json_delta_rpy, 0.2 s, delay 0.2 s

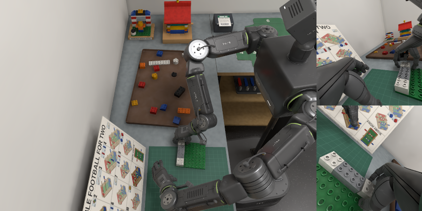R 481 51 22, 1 0 -100, 97 -26 1, 25, tips 11 14 104, 13 65 105, 5 37 57, -8 34 51, -18 34 46. L 570 196 66, -28 -51 -81, -56 78 -30, 81, tips 13 10 103, 18 -89 104, 3 -90 105, -11 -90 102, -24 -88 86. Base. Camera 626 634 1093, -5 -61 -79, -99 14 -5

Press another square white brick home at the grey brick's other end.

{"right": {"position": {"x": 1.4, "y": -0.3, "z": 14.0}, "thumb": {"thumb_x": 0.0, "thumb_y": 2.4, "thumb_z": 0.0}, "ring": {"ring_x": 0.0, "ring_y": 0.1, "ring_z": 0.1}, "little": {"little_x": 0.0, "little_y": -0.2, "little_z": 1.0}}}
